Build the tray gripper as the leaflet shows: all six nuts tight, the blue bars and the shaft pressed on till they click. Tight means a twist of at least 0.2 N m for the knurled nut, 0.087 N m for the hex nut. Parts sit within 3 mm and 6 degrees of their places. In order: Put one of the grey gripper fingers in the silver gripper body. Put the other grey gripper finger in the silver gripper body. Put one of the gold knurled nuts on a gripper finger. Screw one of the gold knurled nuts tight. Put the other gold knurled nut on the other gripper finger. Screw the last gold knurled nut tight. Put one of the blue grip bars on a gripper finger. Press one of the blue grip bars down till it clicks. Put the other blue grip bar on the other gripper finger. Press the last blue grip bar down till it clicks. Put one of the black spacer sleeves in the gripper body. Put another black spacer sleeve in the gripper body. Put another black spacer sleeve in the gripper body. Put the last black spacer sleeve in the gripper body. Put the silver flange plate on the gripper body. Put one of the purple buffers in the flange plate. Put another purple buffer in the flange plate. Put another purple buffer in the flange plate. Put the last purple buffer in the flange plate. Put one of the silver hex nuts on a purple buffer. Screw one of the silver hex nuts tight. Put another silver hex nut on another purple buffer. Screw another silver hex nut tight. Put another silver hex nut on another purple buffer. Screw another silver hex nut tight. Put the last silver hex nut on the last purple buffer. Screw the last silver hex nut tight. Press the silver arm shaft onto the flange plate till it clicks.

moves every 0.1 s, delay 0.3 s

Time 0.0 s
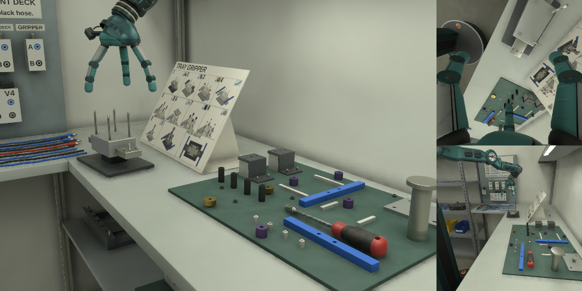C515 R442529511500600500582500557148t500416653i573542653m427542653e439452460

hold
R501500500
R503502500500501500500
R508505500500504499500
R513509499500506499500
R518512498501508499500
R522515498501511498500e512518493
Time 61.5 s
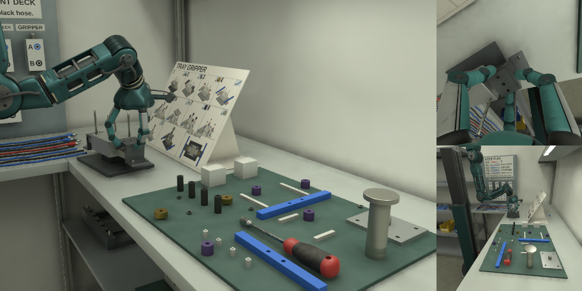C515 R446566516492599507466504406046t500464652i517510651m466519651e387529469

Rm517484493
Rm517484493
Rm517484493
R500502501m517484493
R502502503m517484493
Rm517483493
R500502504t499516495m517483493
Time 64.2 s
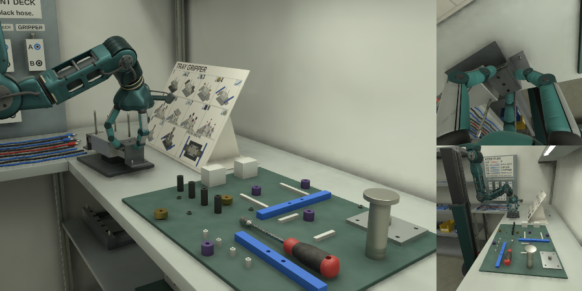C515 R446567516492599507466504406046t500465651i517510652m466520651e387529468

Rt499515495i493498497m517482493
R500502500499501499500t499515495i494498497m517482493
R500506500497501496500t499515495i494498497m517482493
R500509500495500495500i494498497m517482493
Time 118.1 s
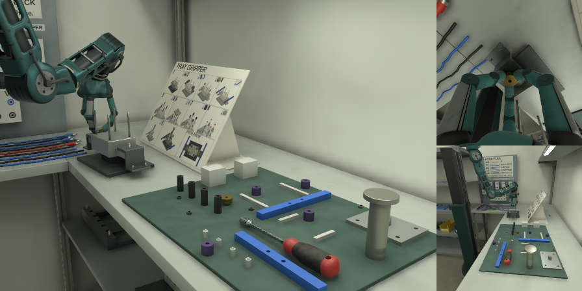C515 R412566556499600500581501442019t500484649i515509651m483510651e396525490

R500500499500529500500t500521487m530482477
R500499499500537499500t500523485i467481473m533480473
R499499499500536500500t500524484i466480471m535480471
R499499499500524500500
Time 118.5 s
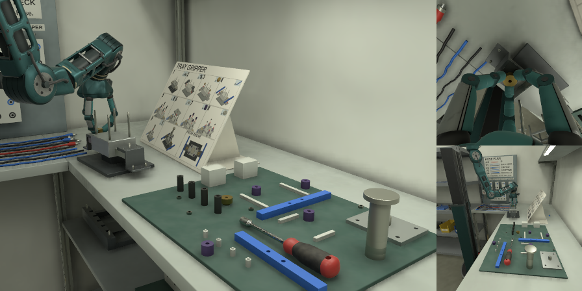C515 R412566556499600500572500431019t500484649i515509651m483510651e395525489

Rm535480472
hold
hold
Rt500513493i481489488m520488488
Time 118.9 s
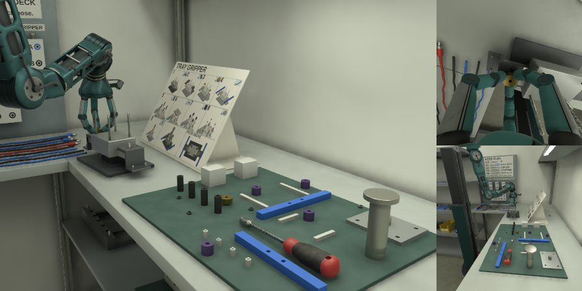C515 R413566556500600500539500408018t500485649i515509651m483510650e391527483

Rt500499500i499500500m501500500
Ri501500500m499500500
R499500499500497500500
R499500499500484500500
R499500499500471500500i498499499
R500500499500463500500t500502499m501499500
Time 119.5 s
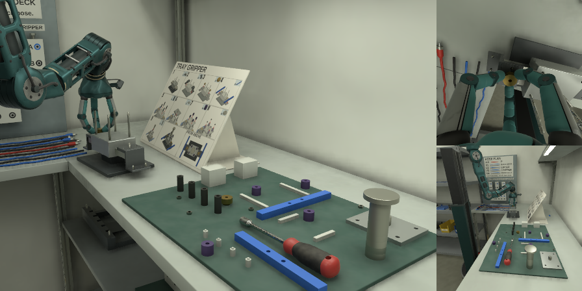C515 R413566556500600500539500408023t500482650i518510652m482510651e391527483

R500500500500464500500i497498499
R500500501500476501500t500503499i496498499
hold
Rt500503499i495497498m502499499
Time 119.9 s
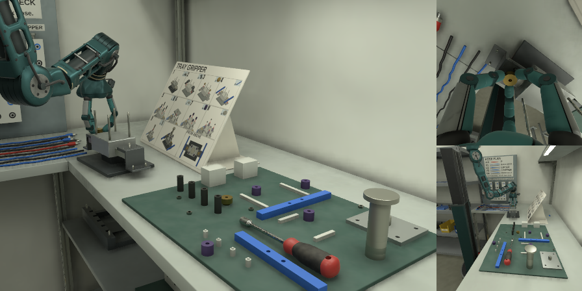C515 R412566556500600500573500431024t500482650i518510652m482510651e394526487

hold
Rt500500501i493496497m505497498
Rt500511495i479488488m520488489
Rt500523487i466481475m533481476
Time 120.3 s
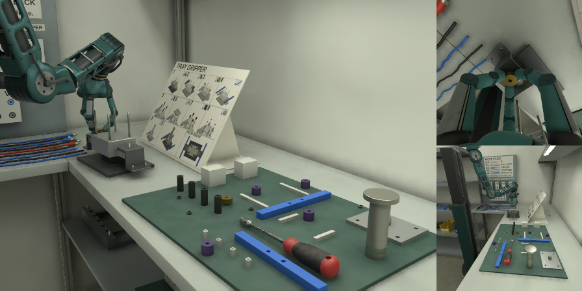C515 R412566556500600500582500442023t500483650i518510652m481511651e396525490

Rt500526483i463479469m536479471
Ri464479470m535480472
hold
R500499501500503500500m534480473
R500499501500516500500
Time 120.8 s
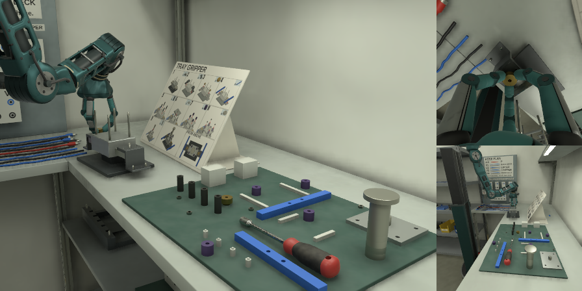C515 R412566556499600500582500442019t500484650i516509651m484509651e396525490

R500499500500529500500
R500499500500537499500
R500499500500536500500t500520489i469482477m528484480
R500499500501523500500t500516492i473484482m524486485
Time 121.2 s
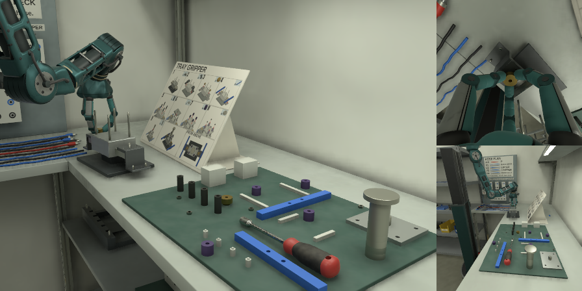C515 R412566556499600500576500435019t500485649i516509651m484509650e395525489

R500499500501509500500t500517491i471483480m525485483
Rt500520488i468481476m529483479
Rt500524485i465479471m532481475
Rt500525484i464478469m533481473
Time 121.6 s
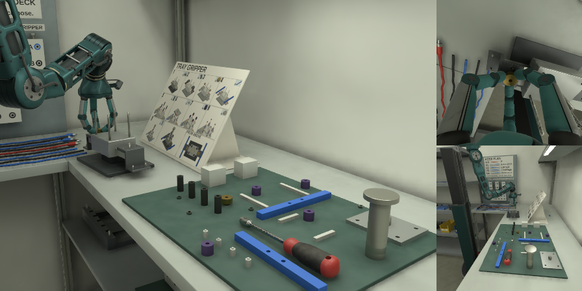C515 R412566556500600500540500408019t500484649i517510651m484509651e391527483

Ri464478469
Ri464478469
R500498499
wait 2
Rt500519489i471482479m526485482
Rt500507497i489493495m510494495
Rt500499500i500500501m499500500
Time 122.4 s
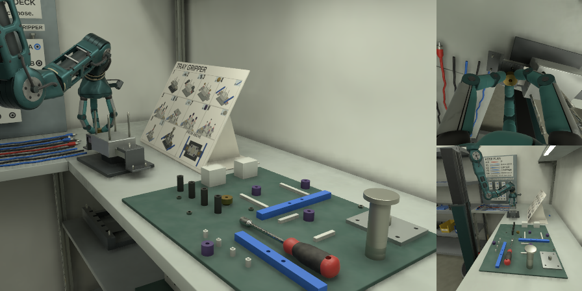C515 R412566556500600500539500408019t500485649i517510651m484509650e391527483

R499499499500497500500t500499500i501500500
R499500499500485500500
R500500500500471500500
R500500500500463500500
R500500500500464500500i497499499
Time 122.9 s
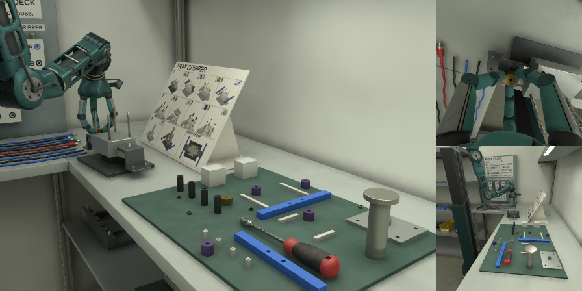C515 R412566556500600500540500408023t500482650i519511653m482510651e391527483

R500500500499477501500t500502499
R500500500499491501500i497498499
hold
Rt500502499m502499499
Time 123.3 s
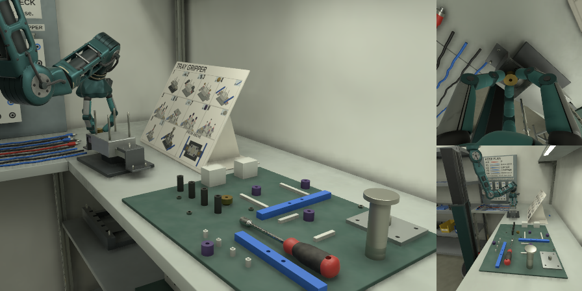C515 R412566556500600501577500436024t500482650i519511652m482510651e395526488

Rt500500501i493496497m505497499
Rt500512494i478487487m519489489
Rt500523487i466480474m532482477
Rt500527483i463479469m535480471
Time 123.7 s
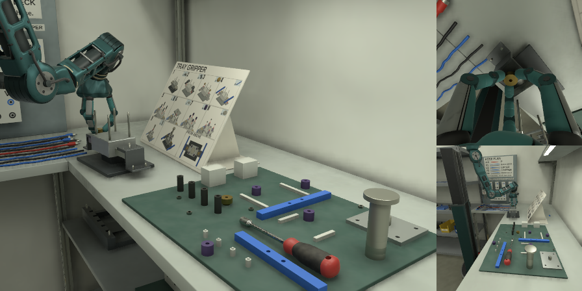C515 R412566556500600500582500442023t500482650i518510652m482510651e396525490

Ri464479470m534480472
Rt500525484
R500499499500503500500
R500499499500516500500
R500499499500529500500
R500499499500537500500
R500499499500537500500
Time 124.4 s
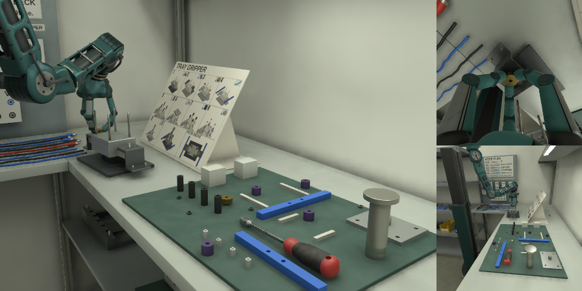C515 R412566556500600500581500441019t500484649i516509651m484509650e396525489

R499499499501524500500
R499499499501510500500
hold
hold
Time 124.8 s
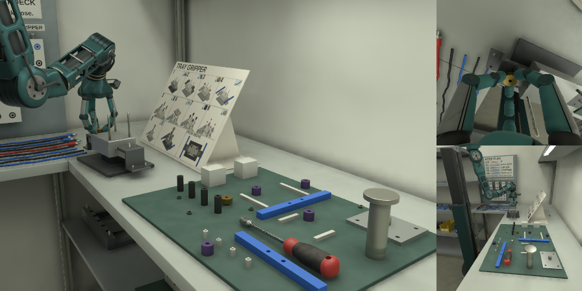C515 R412566556500600500547500412019t500484649i516509651m484509651e392527484

Rt500519489i472484480m527484481
Rt500507497i490494495m510494495
Rt500499500i500500501m500500501
R499499498499498500500t500499500i501500500m499500500
R499500498499485500500
R499500499500471500500
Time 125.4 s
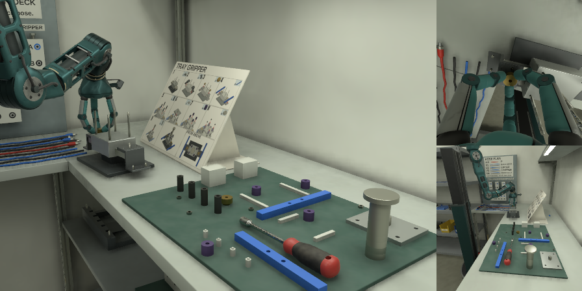C515 R413566556500600501539501408019t500484650i516509651m483510651e391527483

R500500500500463500500
R500499500500464500500t500502499i497499499
R500499500500476500500
Rt500502499
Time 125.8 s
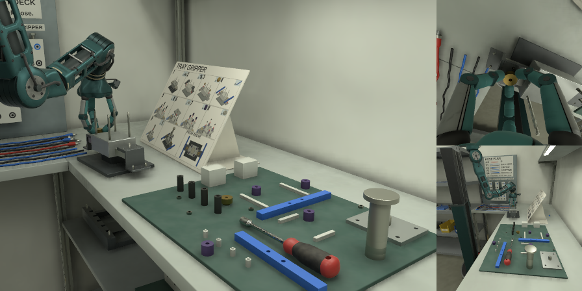C515 R412566556500600500557500418024t500482650i519511652m482510651e393527485

Ri496498498m501499500
Rt500502499
R500500500t500500501i493496497m505497499
Rt500510496i481489490m517490491
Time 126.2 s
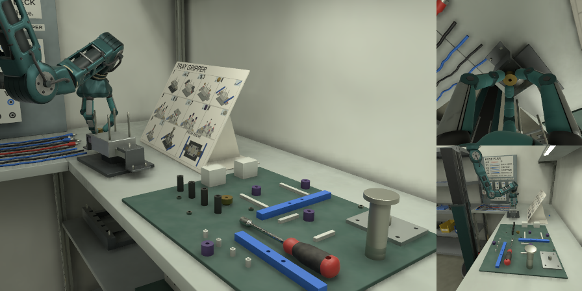C515 R412566556500600500582500443024t500482650i519511652m482511651e396525489

Rt500518491i472484482m526485483
Rt500518490i472484482
Rt500520489i471483480m527484481
R499500500500501500500t500522486i469482476m530483477
R499500500500503500500t500525484i466480472m533481474
R499499500500516500500t500526483i465479471m534480472
R499499500500529500500m533480473
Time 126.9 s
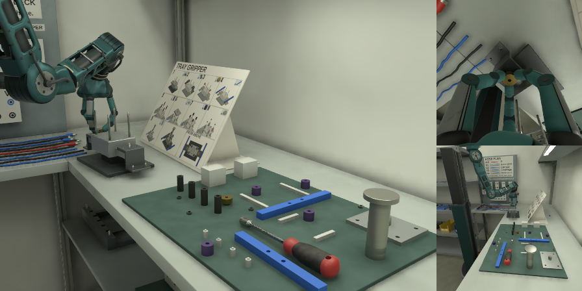C515 R413566556500600500582500442020t500483650i516509651m484509651e396525490

R499499501500537500500
R499499501501537500500
R500499500501524500500
hold
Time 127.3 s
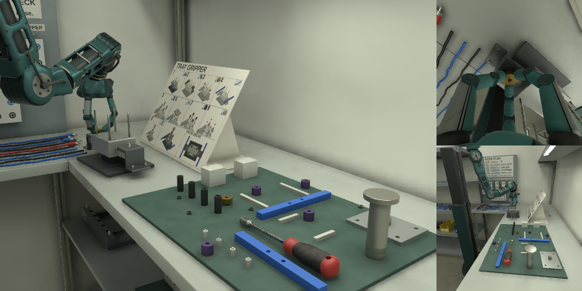C515 R412566555500600499568500427019t500484650i516509651m484509650e394526487

R501499500500502500500
hold
Rt500518489i471482479m525485482
Rt500506497i489493495m509495495
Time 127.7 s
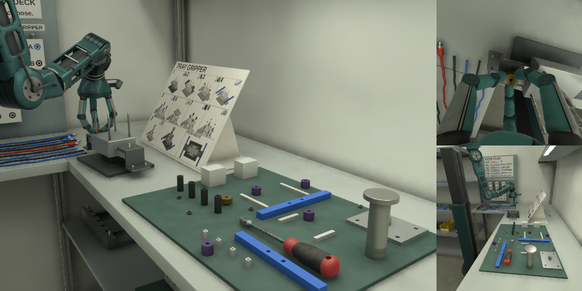C515 R412566556500600500540500408018t500485649i517510651m485508650e391527483

Rt500499500i500500501m500500501
Ri501500500m499500500
R501500499500498500500
R500501499500485500500
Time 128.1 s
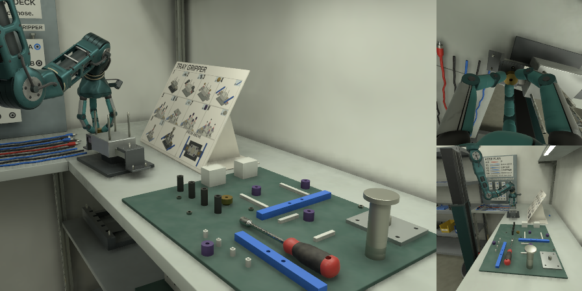C515 R412566556500600500540500408020t500484649i518510652m485509650e391527483

R500501500500471500500i499499499
R501500500500463500500m502499499
R501500500500464501500t500502499i498499499
R500500500500476501500i497499499m503498499
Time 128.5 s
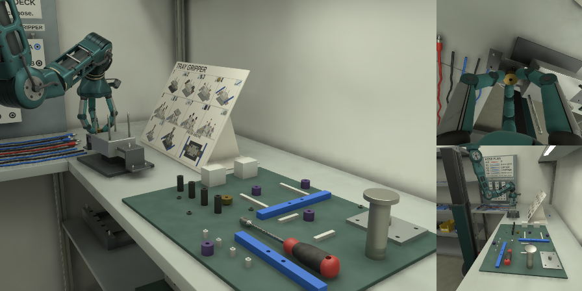C515 R412566556500600500552500414023t500483650i520511652m483510651e392527483

hold
Rt500503499m504498498
Rm505497498
Rt500499501i495497498
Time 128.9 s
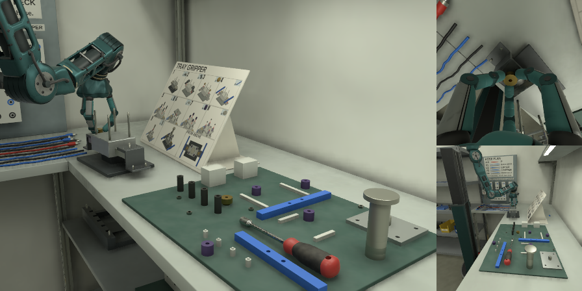C515 R412566556500600501582501442023t500483649i519511652m482510651e396525489

Rt500507497i484491492m514492493
Rt500515492i475485484m523487485
Rt500518490i473485482m525485483
Rm526485483
Rt500517490i474485482m526485482
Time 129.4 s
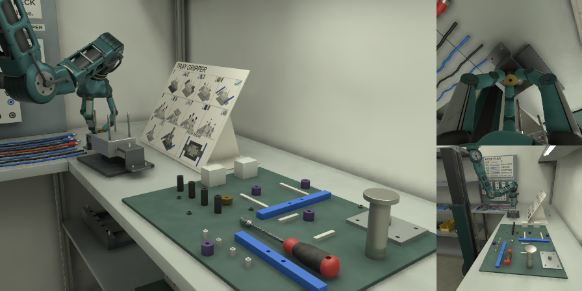C515 R412566556500600500582501442022t500482650i518510651m483510651e396525489

Rt500518490i473484481m527484481
hold
Rt500519489i472484480m528483480
Ri471483479m529483479
R500499500500501500500t500520488i471483478
R500499500500506500500i470482478m530482478
R500499499500510500500t500521487i470482477m531482477
R500499499500512500500t500523486i468481475m533481475
R500499499500513500500t500524484i466480472m534480472
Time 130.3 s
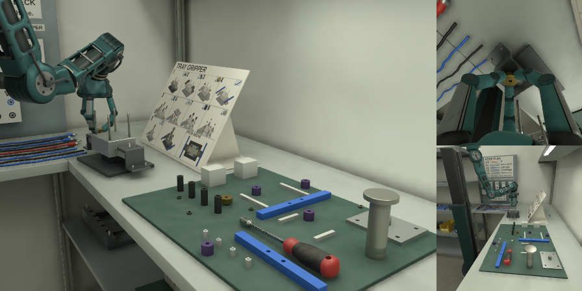C515 R412566556500600500581500442019t500484649i516509651m484509650e396525489

R499499499500514500500m534479472
R499499499500515500500t500524485m535479472
R499499499500515500500
R499499499500514500500
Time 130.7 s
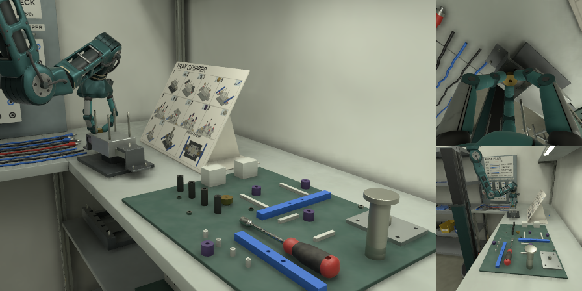C515 R412566556500600500572500430019t500485649i516509651m483510650e395526487

R499499499500509500500
hold
hold
Rt500518489i473485481m528483480
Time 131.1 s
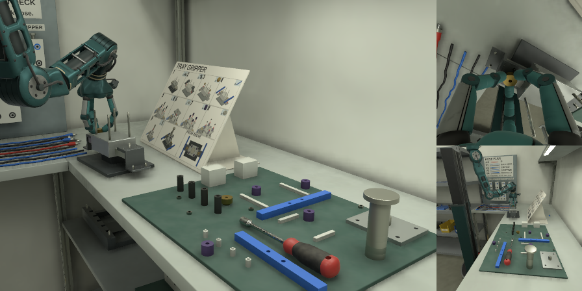C515 R412566556500600500557500418019t500485649i516509651m483510650e393527485

Rt500506497i490494495m511494495
Rt500499500i501500500m500500501
R499499498500499500500m501500500
R499500498500490500500
R499500499500481500500t500502499i498499499m501499499
R499500500500475500500i497498499
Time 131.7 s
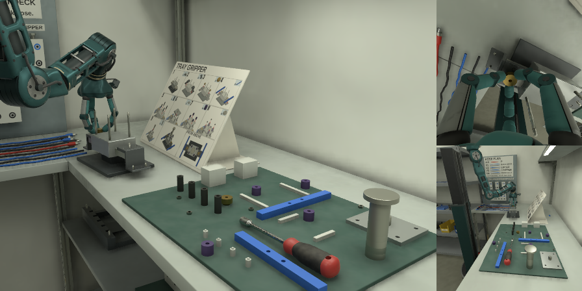C515 R412566556500600500555500417022t500483649i518510651m482511652e393527485

R500500500500475500500
R500500500500484500500t500503499i496498499m501499499
R500500499
Rt500504499i496498499m502499499
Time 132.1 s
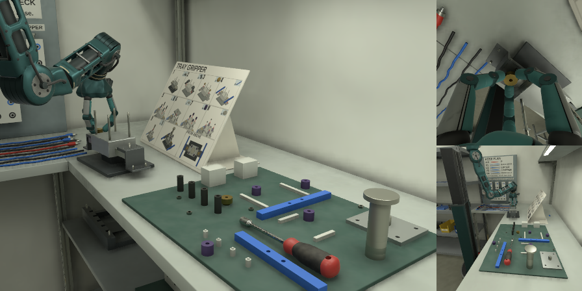C515 R412566556500600500576500435023t500483649i518511651m482510651e395526488

Ri495497498
Rt500500501i493496498m504498499
Rt500511495i479488488m519489490
Rt500522487i467481475m532482477
R500500500t500526483i464479470m534480472
Rt500523485i466480473m531482476
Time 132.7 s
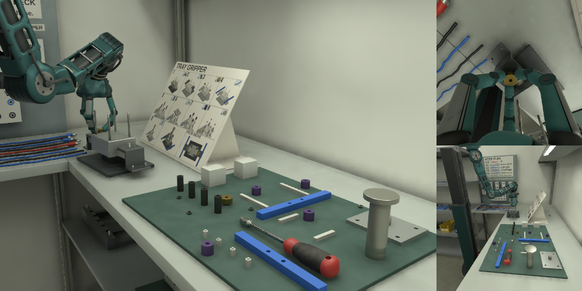C515 R412566556500600500582500442022t500483650i518510652m482510651e396525489

Rt500517491i472484481m524486484
Rt500515492i473484482m523487485
Ri473484482
Rt500516491
R500500500500501500500
hold
R500499500500505500500
R501499500500510500500t500519489i470482478m526485481
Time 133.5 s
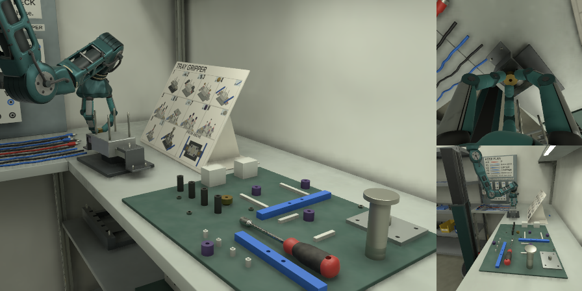C515 R412566556500600500582500442019t500484649i517510651m484509650e396525489

R501500500500513500500t500522486i467480474m530483477
R500500500500514500500t500525484i465479470m533481473
R500499499500514500500i465479471
R500499499500514500500i465479471
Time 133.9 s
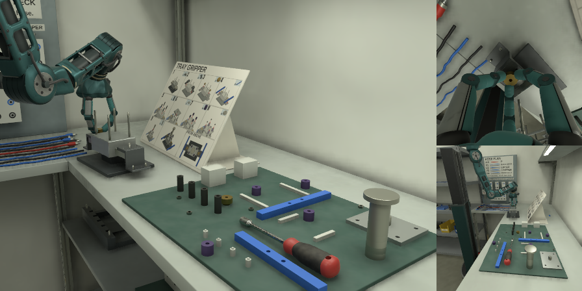C515 R412566556500600500577500437019t500484649i517510651m484509650e395525488

R500499499500514501500i466479471
R499499498500513501500i467480472
R498499498500509500500
hold
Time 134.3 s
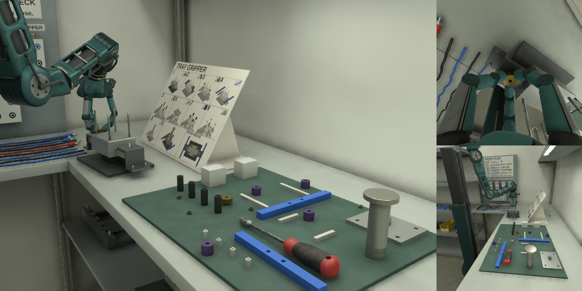C515 R413566556500600500564500423018t500485649i515509651m483510651e394526486

hold
R498500498500505500500
R497500498500509500500i468481473m535479472
R497499498500511501500
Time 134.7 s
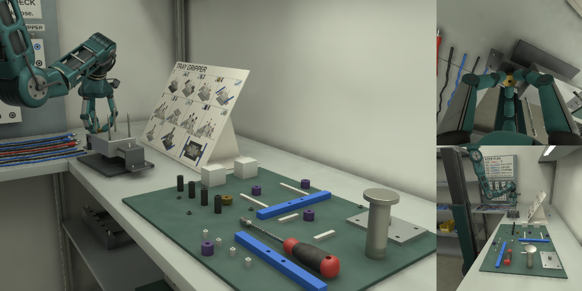C515 R413566556500600500555500417018t500485649i514508651m482510651e393527485

R497499498500511501500
R497500498499510500500
R497500498499508500500
Rm535478472
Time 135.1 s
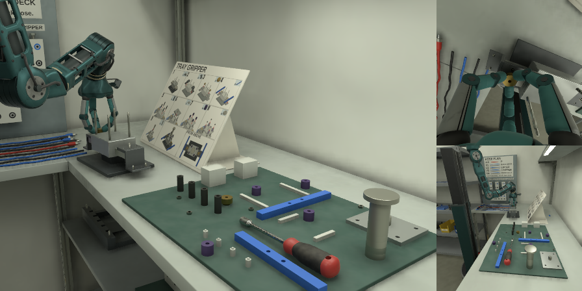C515 R413566556500600501548500412018t500485649i514508651m482510651e392527484

Rm535478472
Rm535478472
Rm535478471
Rt500518489i474486482m528482480
